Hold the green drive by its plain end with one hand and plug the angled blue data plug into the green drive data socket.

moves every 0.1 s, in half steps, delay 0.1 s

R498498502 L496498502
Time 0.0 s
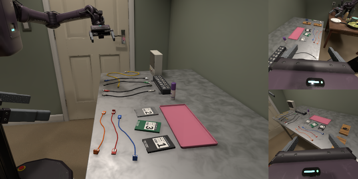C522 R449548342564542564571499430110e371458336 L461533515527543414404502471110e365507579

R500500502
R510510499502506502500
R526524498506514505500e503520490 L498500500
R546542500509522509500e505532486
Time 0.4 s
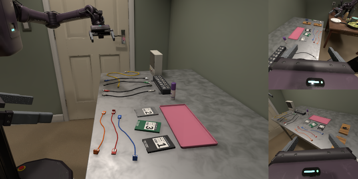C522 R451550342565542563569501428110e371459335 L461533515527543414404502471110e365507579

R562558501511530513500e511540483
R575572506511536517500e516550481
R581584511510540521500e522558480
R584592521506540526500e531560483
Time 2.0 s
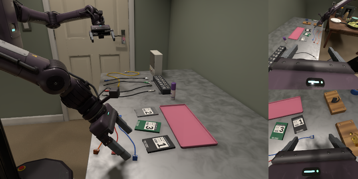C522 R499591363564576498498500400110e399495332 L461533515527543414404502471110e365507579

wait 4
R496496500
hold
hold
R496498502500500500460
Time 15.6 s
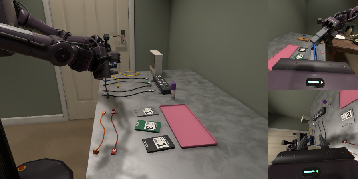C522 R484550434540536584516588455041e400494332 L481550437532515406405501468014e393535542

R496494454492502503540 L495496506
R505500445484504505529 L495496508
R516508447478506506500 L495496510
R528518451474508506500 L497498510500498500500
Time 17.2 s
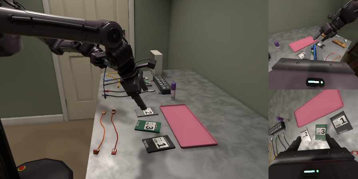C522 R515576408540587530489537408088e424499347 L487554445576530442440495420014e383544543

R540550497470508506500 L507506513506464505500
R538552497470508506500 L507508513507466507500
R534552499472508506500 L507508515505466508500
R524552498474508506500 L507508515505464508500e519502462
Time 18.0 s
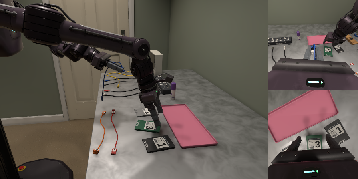C522 R529597407532594494477501403088e443505377 L491558451590542488487499401014e389545531

L499500506502488502500
hold
L498498502500498500500
hold
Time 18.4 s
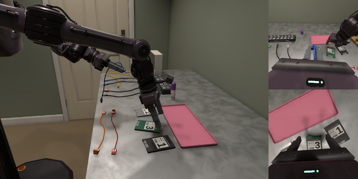C522 R529598407533594493477500403088e444506379 L491559452590544496495500400014e392543528

hold
hold
hold
hold
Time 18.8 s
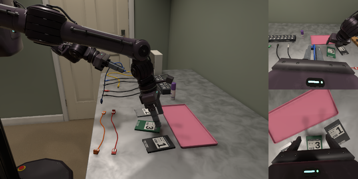C522 R529598407533594493477500403088e444506379 L491559452590544496496500400014e392543528

hold
hold
hold
hold
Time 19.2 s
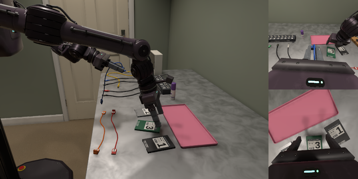C522 R529598407533594493477500403088e444506379 L491559452590544496496500400014e392543528

hold
hold
hold
R496498502500502500496
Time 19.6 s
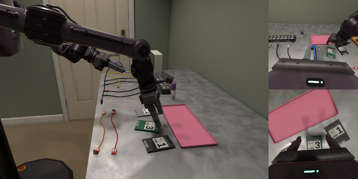C522 R529598407533594493477500403088e444506379 L491559452590544496496500400014e392543528

R496504502
R496512500
R494522499498500502500
R494528501
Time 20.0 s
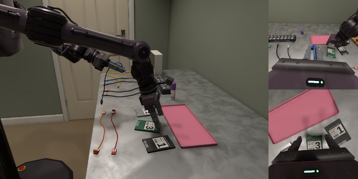C522 R529600407533594492476500403084e444507380 L491559452590544496496500400014e392543528

R494526501
R494522501
R496514500
R496506502
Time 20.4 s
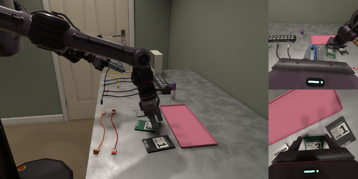C522 R528606407532594492476500403084e444510382 L491559452590544496496500400014e392543528

hold
hold
R496496500500500500460
R496496500500500500460
R496496500500500500460
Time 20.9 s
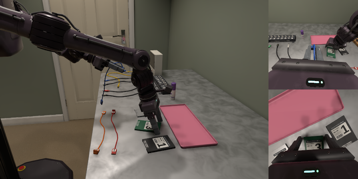C522 R528607407532595492476500403084e444510383 L491559452590544496496500400014e392543528

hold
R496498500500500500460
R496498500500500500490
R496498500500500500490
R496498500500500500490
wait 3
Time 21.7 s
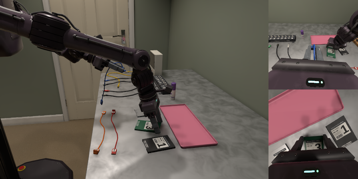C522 R528607407532595492476500403069e444510383 L491559452590544496496500400014e392543528

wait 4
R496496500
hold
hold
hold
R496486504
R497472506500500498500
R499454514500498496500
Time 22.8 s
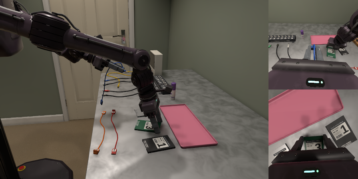C522 R528606407531595492476500403069e444510383 L492559452590544496496500400014e392543528

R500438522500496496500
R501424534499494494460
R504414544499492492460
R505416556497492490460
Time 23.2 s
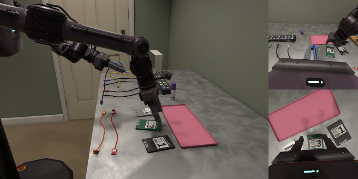C522 R529593412535593493479500402070e444504379 L491559452590544496496500400014e392543528

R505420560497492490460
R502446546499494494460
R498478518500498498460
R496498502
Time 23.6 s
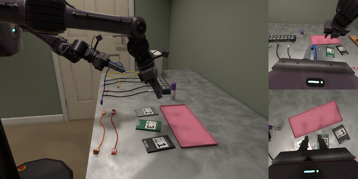C522 R530577423542591494485501401026e445498380 L491559452590544496496500400014e392543528

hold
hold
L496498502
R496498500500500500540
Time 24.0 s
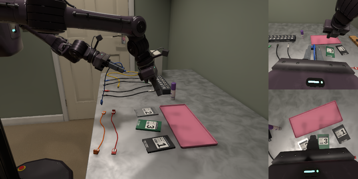C522 R530577423541591494485500401000e445498380 L492559452590544496496500400014e392543528

R496502494500500500540
R495510486500502502540
R494524476500502504540
R491536469501502506540
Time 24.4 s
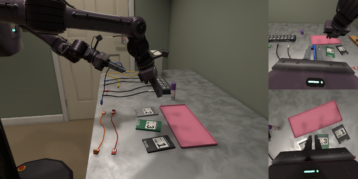C522 R530579422541591494484500401016e445499380 L491559452590544496496500400014e392543528

R491548461501504506540
R491554459501504506540
R491552463502504506529
R494546472502504506500
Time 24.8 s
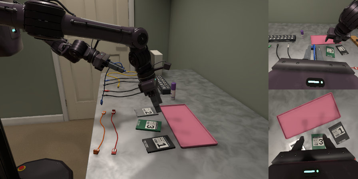C522 R529589413536593493482500402074e444503378 L491559452590544496496500400014e392543528

R495532484500504504500
R496520494
R496508498500500502500
hold
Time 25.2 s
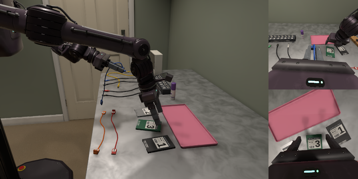C522 R529597409533594493480500402088e444506379 L491559452590544496496500400014e392543528

hold
hold
R496504500500500498496
R496512500
R496520500
